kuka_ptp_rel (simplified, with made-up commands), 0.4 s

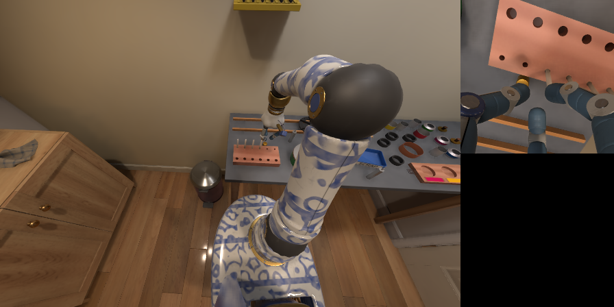R joints 12 13 7 111 -2 56 -76, 459 -47 136, 0 -1 -100, 32 95 -1, 18, tips 0 -17 147, 14 9 147, -15 9 147. Torso joints 537. Base. Camera 11 148 672, 56 -3 -83, -5 -100 0

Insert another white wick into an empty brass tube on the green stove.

PTP_REL {A1 -1.77, A2 1.29, A3 0.70, A4 0.45, A5 -0.86, A6 -2.02, A7 2.49}
GRIP(18.5)
